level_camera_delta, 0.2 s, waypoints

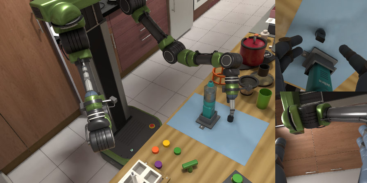R -276 559 692, -30 2 96, -7 100 -4, 126, tips 0 -75 146, 12 74 147, -12 74 147. L 329 879 794, 9 100 -2, -22 0 -98, 66, tips 0 42 146, 12 -41 147, -12 -41 146. Base. Camera 1745, -10 66 74, 99 15 0

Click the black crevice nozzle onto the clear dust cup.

R500500501500500500500 L500506500500498501501t500500500i500499500m500499500 B500501500
